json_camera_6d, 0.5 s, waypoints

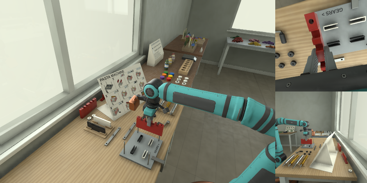R 69 176 892, -5 85 52, -43 45 -78, 16. Base. Camera 740, 6 -85 -53
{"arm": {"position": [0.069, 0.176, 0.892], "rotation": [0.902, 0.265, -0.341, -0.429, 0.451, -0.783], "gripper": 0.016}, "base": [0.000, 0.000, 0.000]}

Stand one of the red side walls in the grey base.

{"arm": {"position": [0.066, 0.221, 0.918], "rotation": [0.902, 0.265, -0.341, -0.429, 0.451, -0.783], "gripper": 0.000}, "base": [0.000, 0.000, 0.000]}
